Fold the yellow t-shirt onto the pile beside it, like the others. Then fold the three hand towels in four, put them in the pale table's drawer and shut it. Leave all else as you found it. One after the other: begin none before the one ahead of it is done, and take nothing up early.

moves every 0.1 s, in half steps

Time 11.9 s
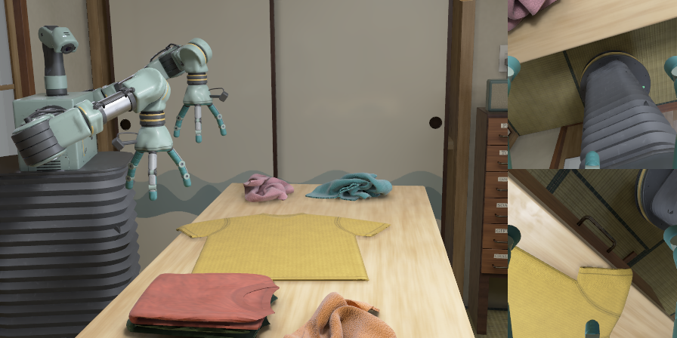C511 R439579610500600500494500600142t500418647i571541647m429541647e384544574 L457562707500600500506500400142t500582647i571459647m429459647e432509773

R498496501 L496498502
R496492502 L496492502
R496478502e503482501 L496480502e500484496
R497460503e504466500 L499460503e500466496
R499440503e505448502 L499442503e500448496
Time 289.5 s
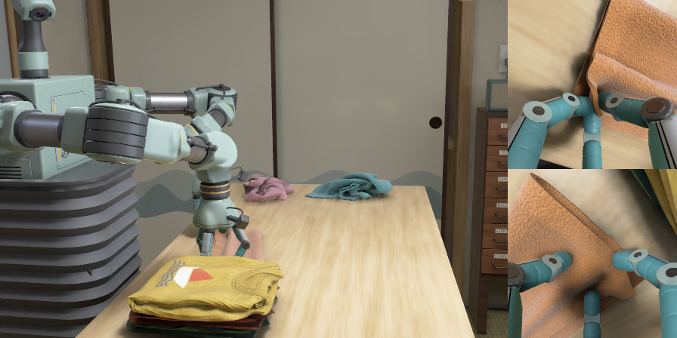C511 R478609552500600500401500484046t500469647i527515647m473515646e443530494 L474608617515599491577483438001t500513645i504497641m494496642e473537690

L494498501
L490498502
Rm499500501 L486498502
L482498504
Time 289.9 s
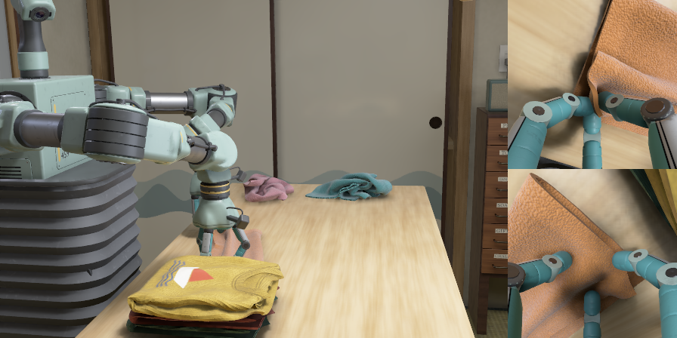C511 R478609552500600500401500484046t500469647i527515647m473515646e443530494 L473608617515599491576483438001t500513645i504497641m494496642e473537690

L480498505
L480498505
L482498504
Rm499501501 L484498503
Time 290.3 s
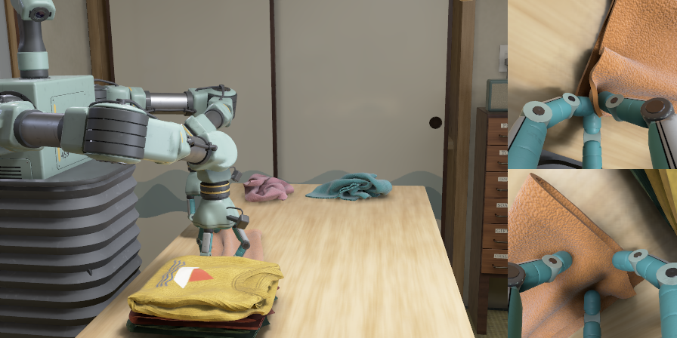C511 R478609552500600500401500484046t500469647i527515647m473515647e443530494 L470608618515598491576483438001t500513645i504497641m494496642e473538690

L484498503
hold
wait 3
R497498499m499501500 L496498502t500484491i485510489m516510488
R497496499 Lt500495497i498502498m504503497
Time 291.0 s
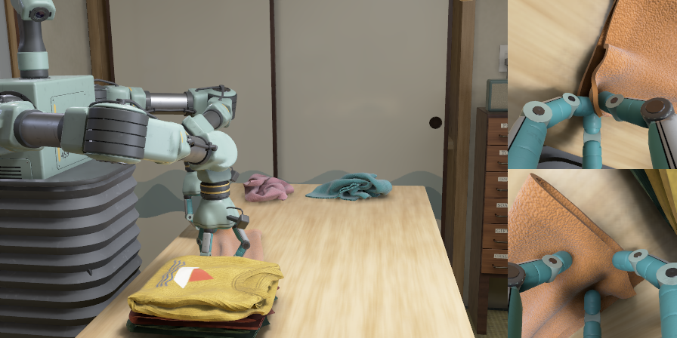C511 R479609552500600500401500484046t500469647i527515647m473516647e443530494 L469608618515599491577483438001t500513645i504497641m494496642e473538691

R497492499 L495496502t500508501i513494504m490494503
R497488499 L495496502t500513502i518490505m484491505
R498484501m499500500 L495494502t500513502i519489505m483490505
R498482501 L495494502t500507501i510494502m490495502
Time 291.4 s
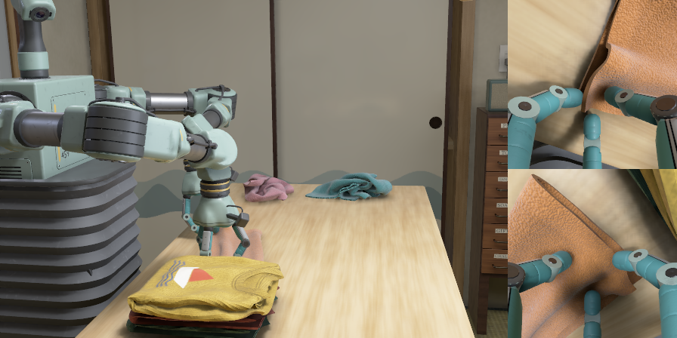C511 R478608552500600500401500484047t500469647i527516647m473516647e443529494 L468608618515599492577483438030t500524646i519489646m480488646e473538691

R498482501m501500500 L495494502t500502500i504498501m497498500
R498482501m501500500 L495494502
R497482499 L495494502
R497482499 L495494502
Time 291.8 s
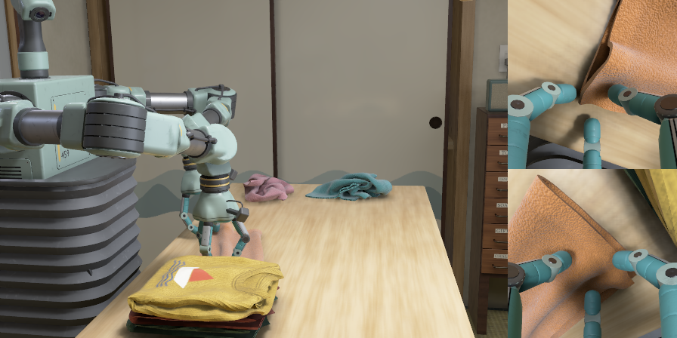C511 R478606552500600500401500484047t500469647i527516647m473516647e443527494 L468608619515599491577483438037t500526646i523486647m477487646e472537691

R497484499 L495496502
R498488501 L495496502
R498492501
hold
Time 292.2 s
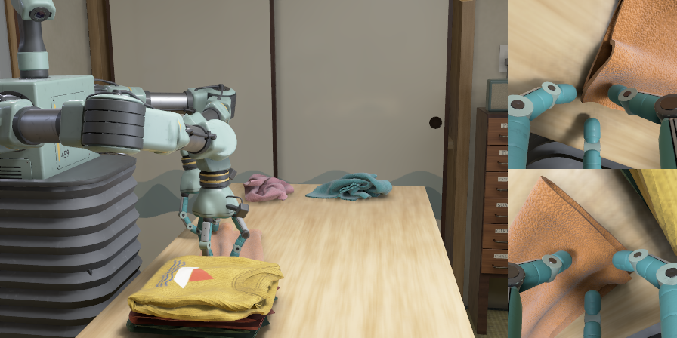C511 R478603552500600500401500484047t500469647i527516647m473516647e443526494 L467607619515599491577483438037t500526646i523486647m477487646e472537692

hold
hold
R495488504500506500500t500495500i504502500m496502500 L498484501t500507500i505497500m494497500
R493476508500510500500 L496470502
R491458515500520500500 L494448505t500505500
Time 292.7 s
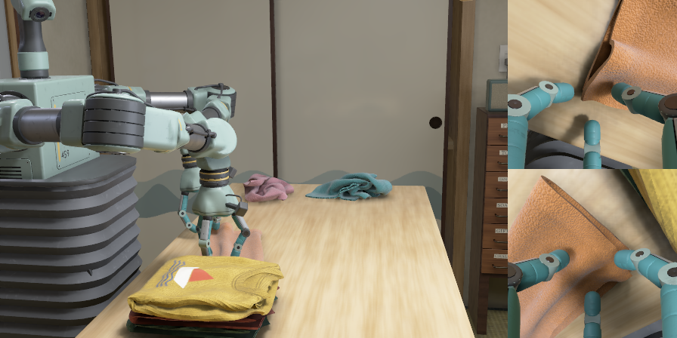C511 R478602552500600500401500486053t500465647i529517647m471517647e443526494 L467606619515599491577483438045t500532647i526485647m474485646e472536692

R488446521500526500500t500498500i503502500m497502500 L492436506498500501500t500503500i503498500m497498500
R484446532499534498500t500498500 L498436510497494503500t500503500i504498500m497498500
R479454540498540496500m498501500 L508446512495488509500
R475466551496544495500 L526460514493482514500m498499500
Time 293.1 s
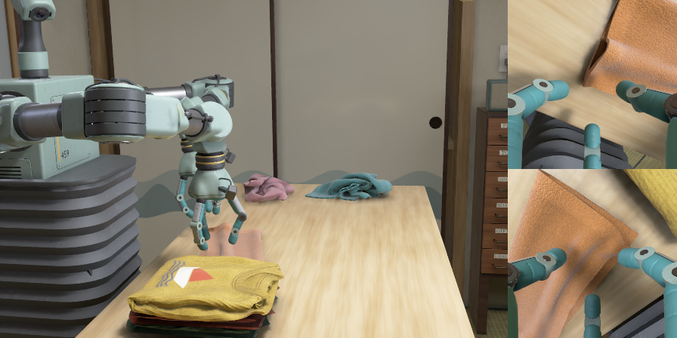C511 R476594557501600500400501504059t500462647i532519647m468519647e444522496 L467596621514599491578483440054t500535647i530482647m470482646e471530695

R469472558496546495500 L542470514492478517500e482488532
R465480564496546495500 L559476515491476519500
R463482569496544495500 L568480513491474519500
R465488573495544494500 L573484511491474519500
